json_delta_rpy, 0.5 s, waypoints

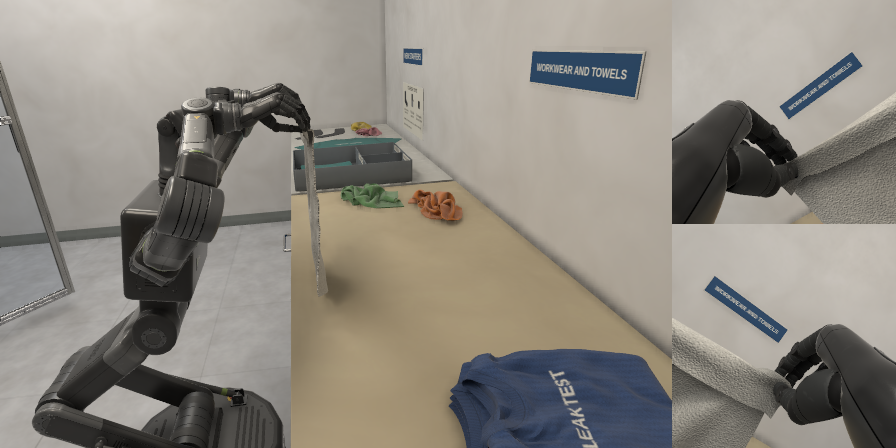R 414 -135 1282, 77 7 -64, 64 6 77, 0, tips 15 45 121, 20 62 126, 4 59 126, -13 53 122, -27 54 110. L 412 119 1282, 77 -6 -64, -64 6 -77, 0, tips 15 -39 125, 21 -54 126, 5 -54 126, -12 -47 121, -28 -49 109. Base. Camera 389 -1172 1458, 8 92 -37, 99 -11 -6

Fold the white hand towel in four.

{"right": {"position": {"x": 0.2, "y": -0.5, "z": 0.2}, "thumb": {"thumb_x": 4.5, "thumb_y": 23.1, "thumb_z": -12.4}, "index": {"index_x": -0.5, "index_y": -19.9, "index_z": -7.8}, "middle": {"middle_x": 0.4, "middle_y": -12.6, "middle_z": -5.9}, "ring": {"ring_x": 0.0, "ring_y": -0.1, "ring_z": 0.0}, "little": {"little_x": 0.1, "little_y": 0.0, "little_z": 0.0}}, "left": {"position": {"x": -0.1, "y": 0.2, "z": 0.1}, "rotation": {"roll": 0.1, "pitch": 0.0, "yaw": 0.0}, "thumb": {"thumb_x": 5.4, "thumb_y": -36.3, "thumb_z": -19.5}, "index": {"index_x": -1.2, "index_y": 21.6, "index_z": -10.2}, "middle": {"middle_x": 0.1, "middle_y": 11.2, "middle_z": -5.0}, "ring": {"ring_x": 0.0, "ring_y": 0.1, "ring_z": 0.0}, "little": {"little_x": 0.1, "little_y": 0.0, "little_z": 0.0}}}
